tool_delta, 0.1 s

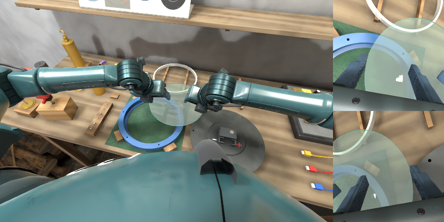R 113 435 362, -8 86 50, 94 24 -26, 72. L -32 435 398, 31 86 41, 95 -23 -23, 72. Base. Head 14 53. Camera 517, 0 80 60, 100 0 0

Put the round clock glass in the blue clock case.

R471459493504500500497 L479478481496499500497 B500500500
